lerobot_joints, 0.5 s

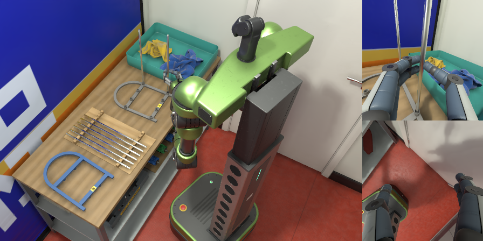R joints 79 1 94 27 -111 41, 205 -594 785, 8 -24 -97, -46 -87 18, 126, tips 0 -75 146, 12 74 147, -12 74 147. L joints -38 -2 94 82 -17 8, 570 -131 1000, 97 -25 0, -25 -97 0, 3, tips 0 9 143, 12 -11 146, -12 -11 146. Torso joints 658. Base. Camera -480 871 2496, 41 -44 -80, -70 -71 3
{"right_j1.pos": 79.0, "right_j2.pos": 0.8, "right_j3.pos": 93.7, "right_j4.pos": 27.0, "right_j5.pos": -111.4, "right_j6.pos": 40.6, "right_grip.pos": 100, "right_thumb_x.pos": 0.0, "right_thumb_y.pos": -74.9, "right_thumb_z.pos": 145.6, "right_index_x.pos": 11.5, "right_index_y.pos": 73.6, "right_index_z.pos": 146.7, "right_middle_x.pos": -11.5, "right_middle_y.pos": 73.6, "right_middle_z.pos": 146.7, "left_j1.pos": -37.9, "left_j2.pos": -2.1, "left_j3.pos": 94.5, "left_j4.pos": 82.2, "left_j5.pos": -16.9, "left_j6.pos": 7.9, "left_grip.pos": 2, "left_thumb_x.pos": 0.0, "left_thumb_y.pos": 8.7, "left_thumb_z.pos": 143.5, "left_index_x.pos": 11.5, "left_index_y.pos": -11.1, "left_index_z.pos": 146.4, "left_middle_x.pos": -11.5, "left_middle_y.pos": -11.1, "left_middle_z.pos": 145.9, "t1.pos": 657.8, "forward.pos": 0.0, "left.pos": 0.0, "turn_left.pos": 0.0}

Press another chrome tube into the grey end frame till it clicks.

{"right_j1.pos": 79.0, "right_j2.pos": 0.8, "right_j3.pos": 93.6, "right_j4.pos": 27.0, "right_j5.pos": -111.4, "right_j6.pos": 40.7, "right_grip.pos": 100, "right_thumb_x.pos": 0.0, "right_thumb_y.pos": -74.8, "right_thumb_z.pos": 145.6, "right_index_x.pos": 11.5, "right_index_y.pos": 73.6, "right_index_z.pos": 146.8, "right_middle_x.pos": -11.5, "right_middle_y.pos": 73.6, "right_middle_z.pos": 146.8, "left_j1.pos": -37.9, "left_j2.pos": -1.7, "left_j3.pos": 87.4, "left_j4.pos": 105.8, "left_j5.pos": -17.4, "left_j6.pos": -16.0, "left_grip.pos": 0, "left_thumb_x.pos": 0.0, "left_thumb_y.pos": -17.3, "left_thumb_z.pos": 129.5, "left_index_x.pos": 11.5, "left_index_y.pos": 18.9, "left_index_z.pos": 128.4, "left_middle_x.pos": -11.5, "left_middle_y.pos": 17.6, "left_middle_z.pos": 129.1, "t1.pos": 657.8, "forward.pos": 0.0, "left.pos": -0.2, "turn_left.pos": 0.0}
